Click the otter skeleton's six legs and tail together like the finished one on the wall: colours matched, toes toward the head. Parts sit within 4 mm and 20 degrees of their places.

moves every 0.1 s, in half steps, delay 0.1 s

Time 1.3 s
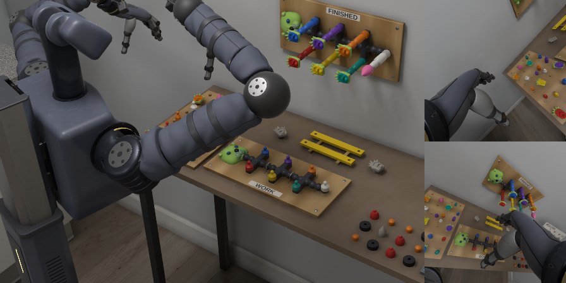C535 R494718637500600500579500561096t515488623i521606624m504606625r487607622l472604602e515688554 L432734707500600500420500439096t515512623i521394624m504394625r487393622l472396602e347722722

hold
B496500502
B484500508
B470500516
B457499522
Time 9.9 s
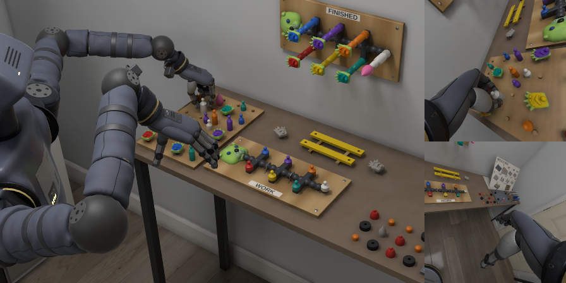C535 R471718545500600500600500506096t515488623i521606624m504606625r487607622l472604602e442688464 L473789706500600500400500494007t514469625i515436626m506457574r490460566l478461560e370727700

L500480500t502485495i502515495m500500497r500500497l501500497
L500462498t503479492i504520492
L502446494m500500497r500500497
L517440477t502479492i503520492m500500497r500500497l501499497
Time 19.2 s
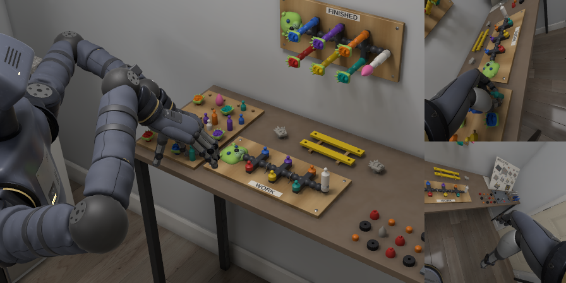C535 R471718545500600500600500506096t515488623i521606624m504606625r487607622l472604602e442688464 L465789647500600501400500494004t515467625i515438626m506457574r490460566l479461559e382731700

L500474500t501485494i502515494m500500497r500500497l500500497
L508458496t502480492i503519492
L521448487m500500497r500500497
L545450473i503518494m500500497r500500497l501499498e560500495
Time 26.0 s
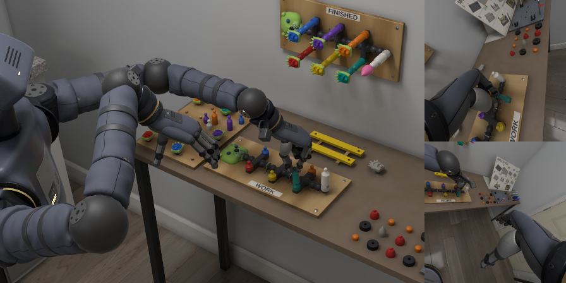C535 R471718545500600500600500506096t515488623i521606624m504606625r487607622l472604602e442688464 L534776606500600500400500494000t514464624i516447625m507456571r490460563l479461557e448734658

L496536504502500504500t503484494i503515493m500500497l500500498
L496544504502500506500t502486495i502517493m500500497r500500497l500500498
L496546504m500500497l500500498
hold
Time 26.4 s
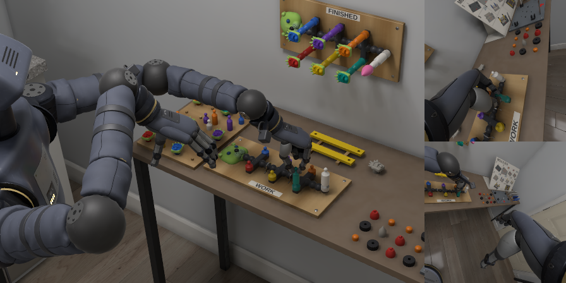C535 R470718544500600500600500506096t515488623i521606624m504606625r487607622l472604602e442688464 L535777606501600500400501494000t515463623i518447625m507456567r490460560l479460554e448735657

Lt501492498i500510496m500500497r500499498l500499498
Lt500496499i498507498m500500499l500499499
L496540502m500500501r500499500l500500501
L496524502500500504500
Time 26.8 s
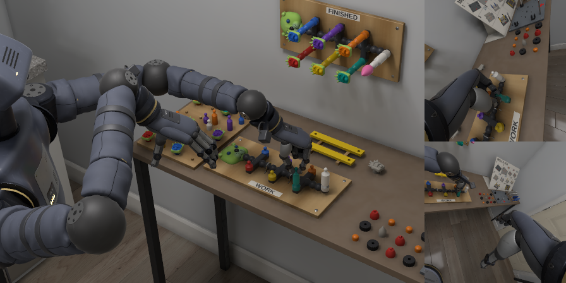C535 R470718544500600500600500506096t515488623i521606624m504606625r487607622l472604602e442688464 L535777606501600500400501494000t514464623i516446626m507456565r490459558l478459553e448735657

L498510502500500502500t502497499i501505498m500500502r500500501
L498506502t501499499i501502499m500500499l500500499
L496504500t501500500i500499500r500500499
Lt500501500i500497500
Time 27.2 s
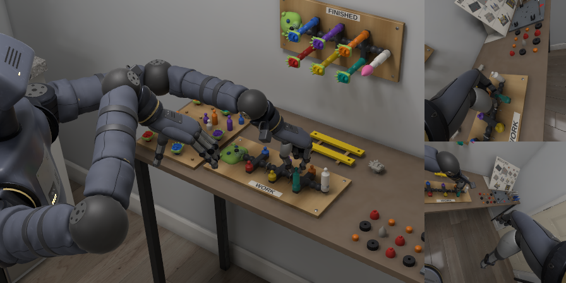C535 R471718545500600500600500506096t515488623i521606624m504606625r487607622l472604602e442688464 L535777606501600499400501494000t514465623i517446625m507456566r490459559l478460553e448735657

L498502500t500503500i499497500
Lt500504500i500496500
L500500502t501510501i499486500m500500502r500500502l500500502
L498488502t501507501i499485500m500500504r500500504
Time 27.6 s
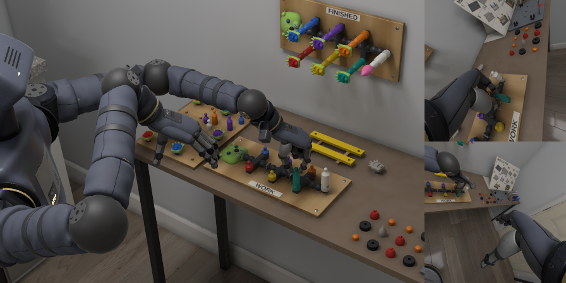C535 R471718545500600500600500506096t515488623i521606624m504606625r487607622l472604602e442688464 L534777606500600500400500494006t514470624i516440626m507456565r490459559l478460553e448734657

L496476506r500501503l501501505
L485474521500498498500i499498500r500500502
L472480542500496500500m500500505r500500502l501501504e478486539
L460486566500494500500i500503500m500500505r500500502l500500502e463486558
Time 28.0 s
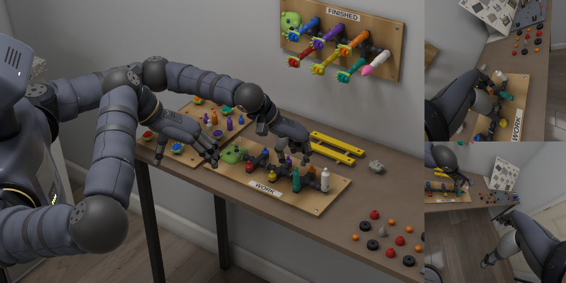C535 R471718545500600500600500506096t515488623i521606624m504606625r487607622l472604602e442688464 L531772611500600500400500493016t515474624i515430626m507456570r490459562l479461558e445732662

L450490579500492500500m500500502r500500502l500500502
L447496587500492500500m499500502r500500502
L445498589500492500500r500500502
L443500589500492502500m500500502
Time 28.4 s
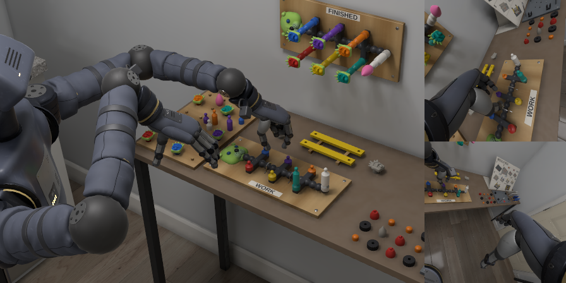C535 R471718545500600500600500506096t515488623i521606624m504606625r487607622l472604602e442688464 L521771627501600500401501487015t515474624i515431626m506456573r490459565l479461560e436732674

L443500589500492502500m500500501
L443500589500494502500e425492554
L443500589500494500500
L445500589500492500500
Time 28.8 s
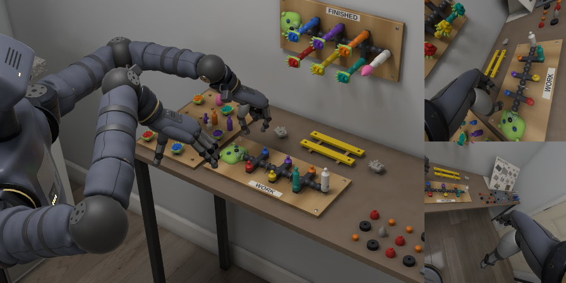C535 R471718545500600500600500506096t515488623i521606624m504606625r487607622l472604602e442688464 L507771649501600500402501481015t515474624i515431626m506457574r490459566l479461560e415731690

L443502589500492502500
L443500589500492502500
L445500589500492500500
L443506587500492500500
